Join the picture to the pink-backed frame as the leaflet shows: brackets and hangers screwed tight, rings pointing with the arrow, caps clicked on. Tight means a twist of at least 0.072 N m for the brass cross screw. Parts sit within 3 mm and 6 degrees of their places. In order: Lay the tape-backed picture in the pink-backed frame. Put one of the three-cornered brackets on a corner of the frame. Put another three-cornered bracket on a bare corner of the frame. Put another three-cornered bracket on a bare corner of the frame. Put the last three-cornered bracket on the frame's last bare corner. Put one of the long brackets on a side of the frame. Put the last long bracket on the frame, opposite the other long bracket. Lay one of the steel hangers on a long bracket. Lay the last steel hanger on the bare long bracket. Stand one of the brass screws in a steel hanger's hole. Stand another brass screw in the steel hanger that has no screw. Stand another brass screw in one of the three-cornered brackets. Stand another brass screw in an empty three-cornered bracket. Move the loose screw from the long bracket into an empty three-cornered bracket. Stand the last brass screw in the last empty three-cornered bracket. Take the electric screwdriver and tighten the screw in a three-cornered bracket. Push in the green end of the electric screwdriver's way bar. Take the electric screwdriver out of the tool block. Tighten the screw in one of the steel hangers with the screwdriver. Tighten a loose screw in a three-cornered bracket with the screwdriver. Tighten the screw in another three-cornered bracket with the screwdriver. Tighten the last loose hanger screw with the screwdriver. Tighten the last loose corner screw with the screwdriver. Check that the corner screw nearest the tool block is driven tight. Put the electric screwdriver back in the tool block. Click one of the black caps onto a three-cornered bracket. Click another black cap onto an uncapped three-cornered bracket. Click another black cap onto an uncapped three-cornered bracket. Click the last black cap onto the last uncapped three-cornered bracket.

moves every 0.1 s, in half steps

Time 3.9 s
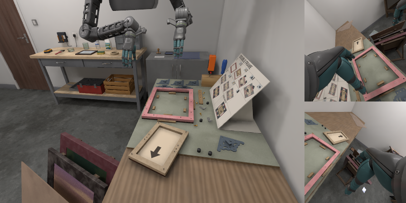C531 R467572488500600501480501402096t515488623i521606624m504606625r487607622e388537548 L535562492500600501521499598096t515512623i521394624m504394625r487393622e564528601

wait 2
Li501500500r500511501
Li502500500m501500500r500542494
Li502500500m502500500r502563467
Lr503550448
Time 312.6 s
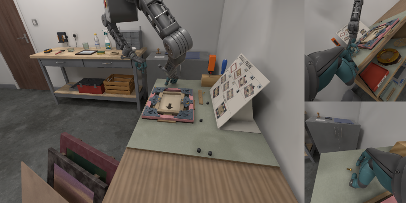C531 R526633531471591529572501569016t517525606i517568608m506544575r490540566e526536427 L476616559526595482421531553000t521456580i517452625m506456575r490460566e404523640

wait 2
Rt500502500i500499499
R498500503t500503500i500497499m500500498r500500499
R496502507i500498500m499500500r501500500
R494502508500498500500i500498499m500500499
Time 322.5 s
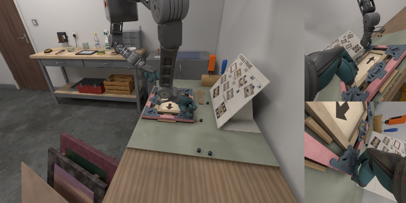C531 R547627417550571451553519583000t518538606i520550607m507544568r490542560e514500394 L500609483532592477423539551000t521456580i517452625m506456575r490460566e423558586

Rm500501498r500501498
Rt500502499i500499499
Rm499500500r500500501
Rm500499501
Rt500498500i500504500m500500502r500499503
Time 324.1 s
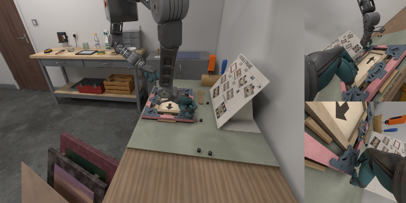C531 R547627417551571451553519583009t518530607i518564607m506543574r490540566e513500394 L500609483532592477423539551000t521456580i517452625m506456575r490460566e423558586

R500480500
R500472500
R500464500
R500464500
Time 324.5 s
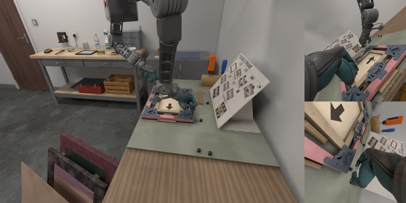C531 R547621417550571451553519583009t518530607i518564607m506543574r490540566e512495392 L500609483532592477423539551000t521456580i517452625m506456575r490460566e423558586

R500478500
hold
hold
hold
hold
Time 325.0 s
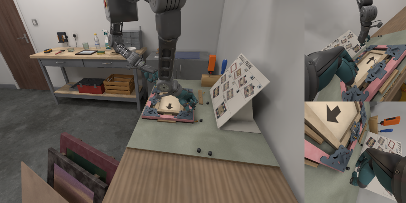C531 R547619417551571451553519583009t518530607i518564607m506543574r490540566e512492391 L500609483532592477423539551000t521456580i517452625m506456575r490460566e423558586

L522482507
L544464518502500501500
L561450539503500502500
L558444557502500504500
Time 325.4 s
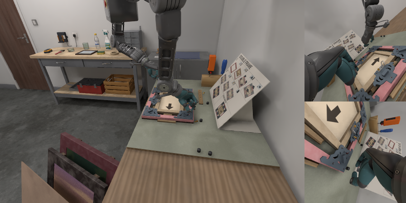C531 R547619417551571451553519583009t518530607i518564607m506543574r490540566e512492391 L507603487532592478423538551000t521456580i517452625m506456575r490460566e428559589

L553442575503500507500e551500571
L546444585504502508500
L539446592505502506500
R500500500 L531448596504500505500
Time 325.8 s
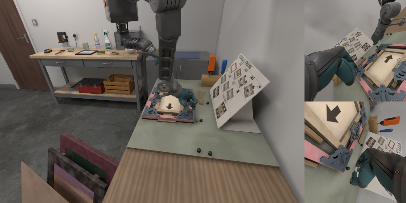C531 R547619417551571451553519583009t518530607i518564607m506543574r490540566e512492391 L517591504527594480422534553000t521456580i517452625m506456575r490460566e438558604

L527450598504500505500
L526452600505500506500
L525454602505500506500
L522454602504500508500e525452592
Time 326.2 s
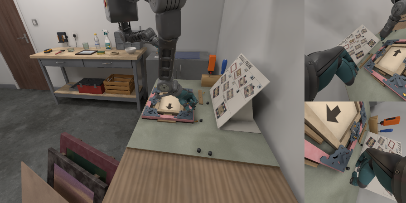C531 R547619417551571451553519583009t518530607i518564607m506543574r490540566e512492391 L522581525524596483421529554000t521456580i517452625m506456575r490460566e442552622

L519456604504502508500
L517456603505502506500
L512456603505500506500
L512456603503500507500
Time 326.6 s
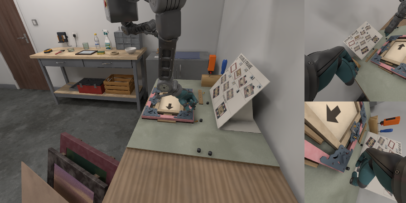C531 R547619417551571451553519583009t518530607i518564607m506543574r490540566e512492391 L525572546519597486420523556000t521456580i517452625m506456575r490460566e445539641

L513458606503500507500
L510458606505500506500
L507460607505502506500
L506460605505502506500
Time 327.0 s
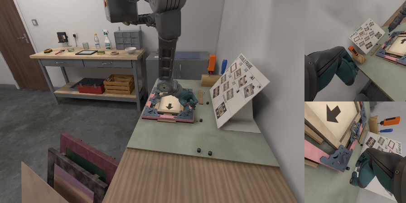C531 R547619417551571451553519583009t518530607i518564607m506543574r490540566e512492391 L527563568515598489420518557000t521456580i517452625m506456575r490460566e441519656

L505460607504500508500
L503460606503500507500
L502460608503500507500
L497462607505500506500
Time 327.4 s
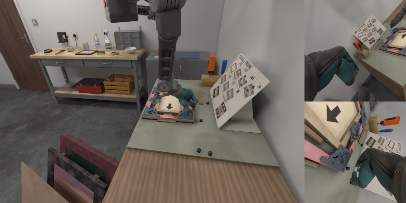C531 R547619417551571451553519583009t518530607i518564607m506543574r490540566e512492391 L528555591510599492419513558000t521456580i517452625m506456575r490460566e433496663

L496462606505502506500
L493462606503502507500
L490464607503500507500
L487464605504500508500
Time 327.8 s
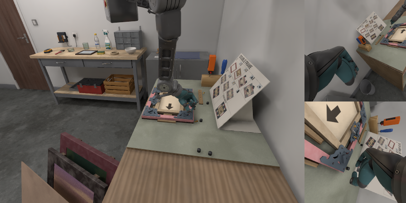C531 R547619417551571451553519583009t518530607i518564607m506543574r490540566e512492391 L526547613506600495419508559000t521456580i517452625m506456575r490460566e424479664

L482466604504500508500
L477466605504502508500
L465470602504502505500
L459472593504500505500
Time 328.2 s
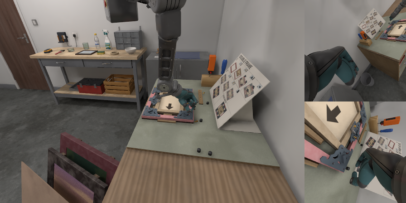C531 R547619417551571451553519583009t518530607i518564607m506543574r490540566e512492391 L521540635502600498420503560000t521456580i517452625m506456575r490460566e417467660

L453478577504500505500e464462478
L455486556e466472479
L470494530e480484487
Le493496496
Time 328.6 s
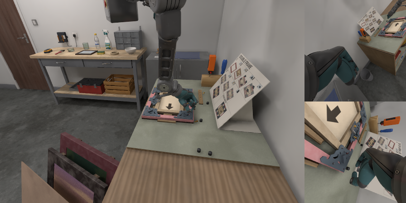C531 R547619417550571451553519583009t518530607i518564607m506543574r490540566e512492391 L513536647500600500420500560000t521456580i517452625m506456575r490460566e411460656

hold
hold
hold
B499498495
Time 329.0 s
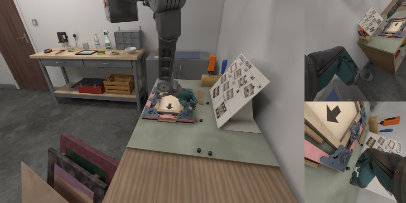C531 R547619417550571451553519583009t518530607i518564607m506543574r490540566e512492391 L513536647500600500420500560000t521456580i517452625m506456575r490460566e411461656

B497494482
B493488463
L499500497 B490483447
B489479438
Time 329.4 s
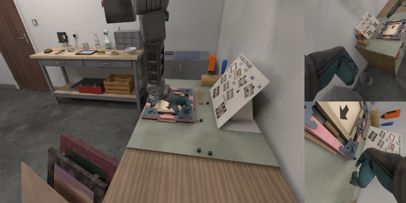C531 R533619401544571446562520576009t518530607i518564607m506543574r490540566e498492382 L525536634499600500427500568000t521456580i517452625m506456575r490460566e422461655

B490478438
B492480445
B495485459
B498493478
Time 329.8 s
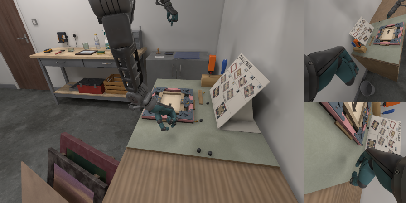C531 R514619382536571440572519567009t518530607i518564607m506543574r490540566e475492368 L540536614499600500438500578000t521456580i517452625m506456575r490460566e443461650

hold
hold
hold
hold
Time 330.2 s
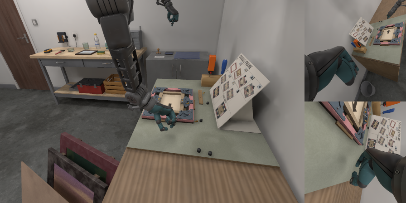C531 R514619383536571440572519566009t518530607i518564607m506543574r490540566e473492367 L540536614499600500438500578000t521456580i517452625m506456575r490460566e444461649

hold
hold
hold
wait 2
Re493502500
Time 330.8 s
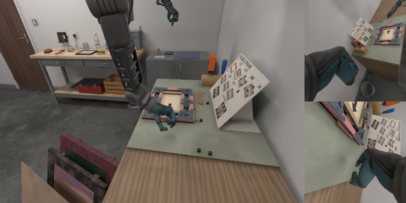C531 R514619383536571440572519566009t518530607i518564607m506543574r490540566e473492367 L540536614500600500438500578000t521456580i517452625m506456575r490460566e444461649

hold
hold
Re493502500
hold
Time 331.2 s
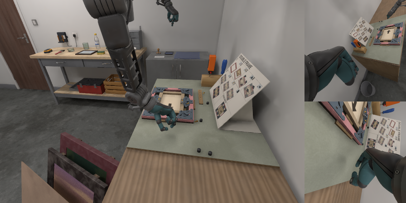C531 R514619383536571440572519566009t518530607i518564607m506543574r490540566e472492367 L540536614500600500438500578000t521456580i517452625m506456575r490460566e444461649

hold
Re493502500
hold
hold
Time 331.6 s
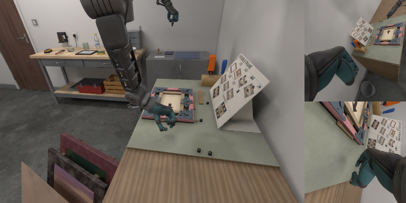C531 R514619382536571440572520566009t518530607i518564607m506543574r490540566e470492367 L540536614499600500438500578000t521456580i517452625m506456575r490460566e444461649

Re493502500
hold
R499500502t500499500
R517490511505496503500
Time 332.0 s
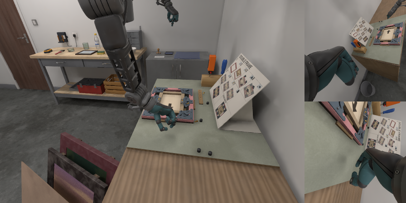C531 R514619383536572440572519567009t518529607i518564607m506543574r490540566e469493367 L540536614499600500438500578000t521456580i517452625m506456575r490460566e444461649

R531482521510492507500
R546480531518488510500i500501500
R553486539522484515500
R560492543525482517500
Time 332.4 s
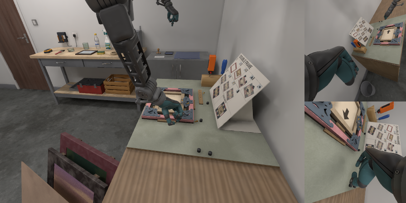C531 R524616390535581453564516575010t518529607i518565607m506543574r490540566e472488367 L540536614500600500438500578000t521456580i517452625m506456575r490460566e444461649

R560498543525480520500
R560502543525480520500
R560506543524480521500e493538503
R560510543523482523500e478566507
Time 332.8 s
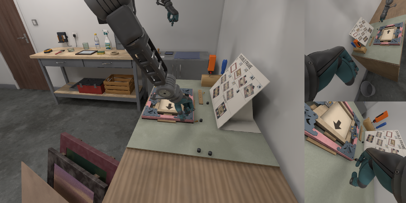C531 R536617400527592473550510586010t518529607i518565607m506543574r490540566e472491367 L540536614500600500438500578000t521456580i517452625m506456575r490460566e444460649

R556516538522482525500e472586517
R556520538520482523500e488598525
R560520540520482523500e511602537
R555532540519482525500
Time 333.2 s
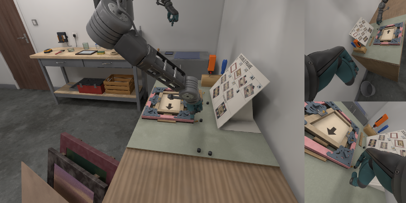C531 R548622409513599490538504593010t518529607i518565607m506543574r490540566e470511372 L540536614500600500438500578000t521456580i517452625m506456575r490460566e444461649

R547540534516482526500
R535546526514484522500
R524542519510488517500
R510526510
